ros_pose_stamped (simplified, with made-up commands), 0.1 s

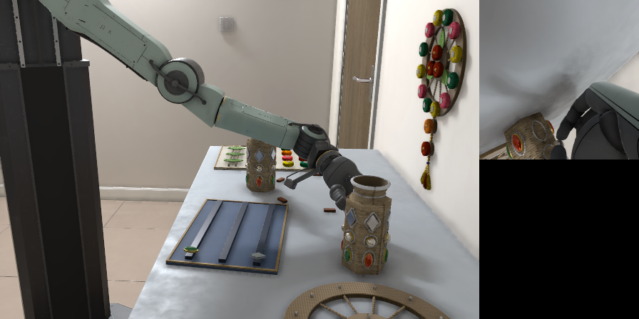R 697 442 67, 80 -60 -5, 48 68 -55, 2, tips 22 40 129, 24 69 131, 8 54 76, -14 52 67. Camera 1261 -188 431, -82 50 -29, 52 85 1
pose: {position: {x: 0.6965, y: 0.4416, z: 0.0674}, orientation: {x: 0.022, y: 0.726, z: -0.398, w: 0.561}}
gripper: {position: 0.0024}
thumb: {thumb_x: 0.0217, thumb_y: 0.0399, thumb_z: 0.1288}
index: {index_x: 0.0243, index_y: 0.0690, index_z: 0.1307}
middle: {middle_x: 0.0082, middle_y: 0.0537, middle_z: 0.0759}
ring: {ring_x: -0.0136, ring_y: 0.0522, ring_z: 0.0675}

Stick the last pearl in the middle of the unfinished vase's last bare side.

pose: {position: {x: 0.7062, y: 0.4330, z: 0.0662}, orientation: {x: 0.019, y: 0.725, z: -0.395, w: 0.563}}
gripper: {position: 0.0000}
thumb: {thumb_x: 0.0225, thumb_y: 0.0468, thumb_z: 0.1258}
index: {index_x: 0.0257, index_y: 0.0639, index_z: 0.1276}
middle: {middle_x: 0.0082, middle_y: 0.0529, middle_z: 0.0765}
ring: {ring_x: -0.0136, ring_y: 0.0523, ring_z: 0.0675}
